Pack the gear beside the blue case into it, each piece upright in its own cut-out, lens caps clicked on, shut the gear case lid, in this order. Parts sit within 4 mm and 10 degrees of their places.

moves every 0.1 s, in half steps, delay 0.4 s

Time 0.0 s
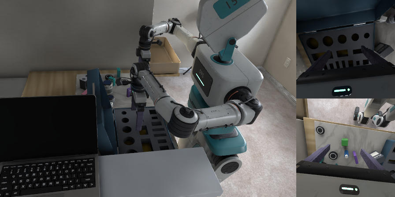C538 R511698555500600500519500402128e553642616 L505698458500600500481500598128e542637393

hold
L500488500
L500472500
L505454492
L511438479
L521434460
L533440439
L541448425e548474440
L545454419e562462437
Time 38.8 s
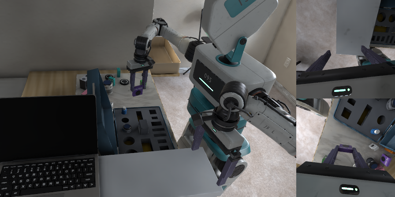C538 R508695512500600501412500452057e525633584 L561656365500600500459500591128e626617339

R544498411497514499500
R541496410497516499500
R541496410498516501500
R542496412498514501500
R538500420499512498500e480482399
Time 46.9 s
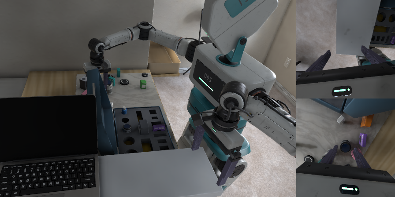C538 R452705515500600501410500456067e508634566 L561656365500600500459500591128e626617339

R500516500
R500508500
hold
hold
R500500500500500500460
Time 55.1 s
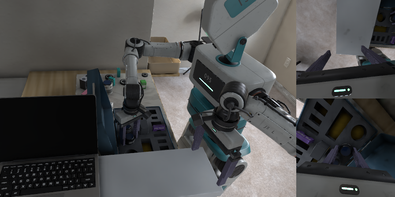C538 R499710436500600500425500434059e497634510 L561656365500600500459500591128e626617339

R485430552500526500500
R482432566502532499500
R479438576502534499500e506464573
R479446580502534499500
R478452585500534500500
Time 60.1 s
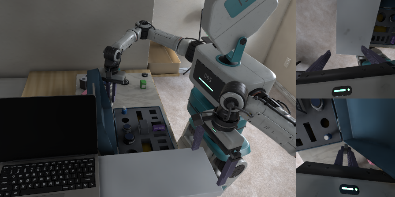C538 R472700495500600500402500518015e506630562 L561656365500600500459500591128e626617339

R561490482500538500500e502486499
R561494482500538500500e500486496
R561496482499538498500
R561498482499538498500
R561500480499536498500
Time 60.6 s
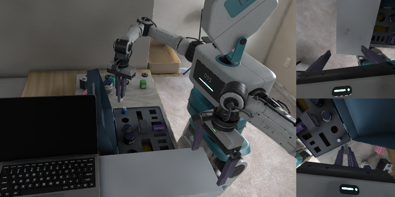C538 R488690490500600500412500548015e507625563 L561656365500600500459500591128e626617339

R561502480499536498500
R561502482499538498500
R561504482500538500500
R561508482500536500500
R560512482499538498500
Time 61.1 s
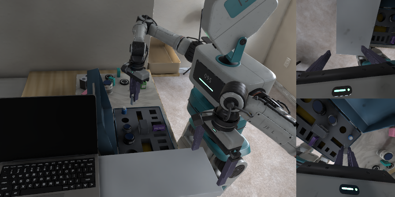C538 R505689485500600500434500575015e506623560 L561655365500600500459500591128e626617339

R558518483499538498500
R549528484499532498500
R540534487500526500500
R525532493500516500500
R511524496e495504487
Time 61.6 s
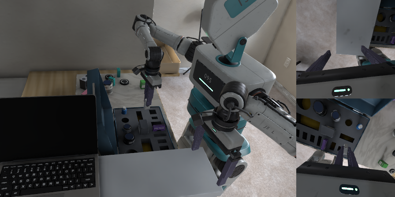C538 R521691480500600500465500594015e503620552 L561656365500600500459500591128e626617339

R502514499e499502496
R500504500e500500504
Re501498502
hold
hold
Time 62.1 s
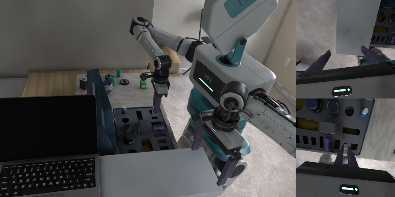C538 R529699478500600500480500598015e501621547 L561655365500600500459500591128e626617339

R501502497
R501506497502500499500
R502510499
R502510499
R500510500
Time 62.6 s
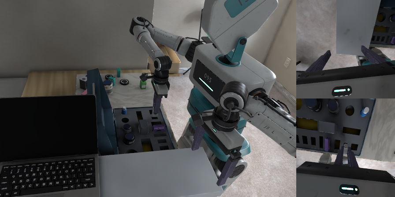C538 R529699478500600500480500598015e501621546 L561656365500600500459500591128e626617339

R500510500
R500512500
R500512500
R500510500
R500510500
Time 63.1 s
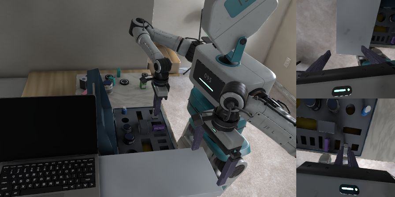C538 R529702477500600500480500598015e500622545 L561656365500600500459500591128e626617339

R500512500
R500512500
R500510500
R500510500
R500512500
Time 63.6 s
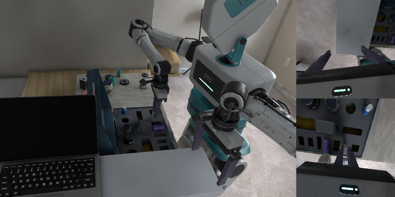C538 R529705477500600500480500598015e499625545 L561656365500600500459500591128e626617339

R500512500
R500510500
R500506500
hold
hold
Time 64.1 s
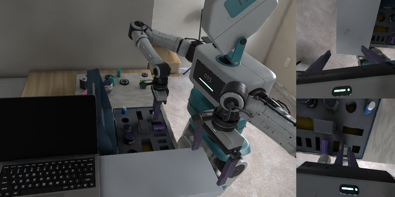C538 R529709477500600500480500598015e499626544 L561656365500600500459500591128e626617339

R500500500500500500510
hold
hold
hold
hold
hold
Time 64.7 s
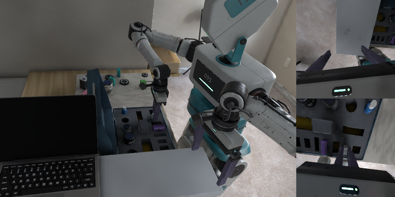C538 R529710477500600500480500598015e499627544 L561656365500600500459500591128e626617339

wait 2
R500482500
R500460500
R500436500
R500422504
R496422523501500497500e521464539
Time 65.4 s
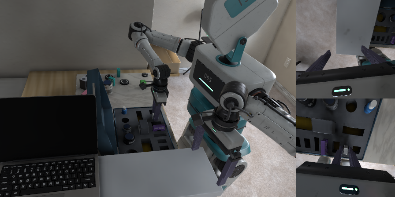C538 R529709477500600500480500598025e499626544 L561656365500600500459500591128e626617339

R491432546500500496523e532476563
R486452571502498493500e541500594
R483470592503496490500
R480486601503496490500
R481496603503496490500
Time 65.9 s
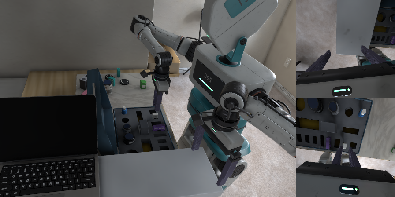C538 R529690481501600500480500598025e504618554 L561656365500600500459500591128e626617339

R481502603505496490500
R479504604505496492500
R479506606505496492500
R479506606505496492500
R477508605505496492500
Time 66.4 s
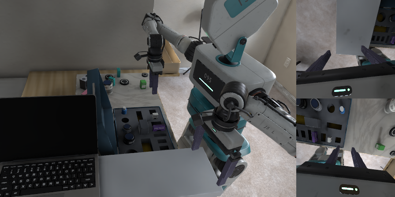C538 R524684506510600501477501597048e523628582 L561656365500600500459500591128e626617339

R479512604505496492500
R479520604505496492500e562528524
R479530599505496492500e554528518
R482544583504498492500e543510514
R487556562504498494500e531496508
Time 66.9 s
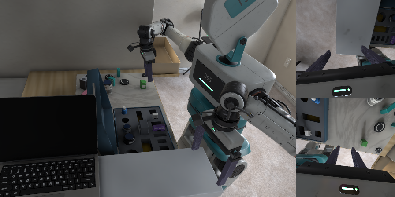C538 R519686532517598504474501597048e541637594 L561656365500600500459500591128e626617339

R492560537e519490506
R495556515
R498544505
R498530501
R500516500
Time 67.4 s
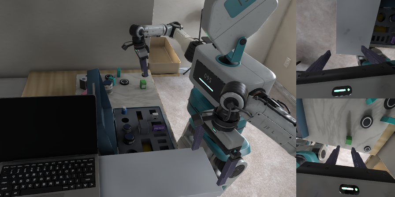C538 R514697556525597506471501596048e555641599 L561655365500600500459500591128e626617339

hold
hold
R499508498501498502500
R499518498501496502500
R499524498
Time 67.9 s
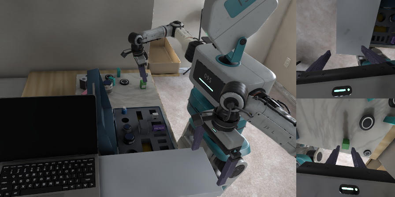C538 R514706557525597507471500596048e556640600 L561656365500600500459500591128e626617339

R500526500500498500500
R498520501
R498514501
hold
hold
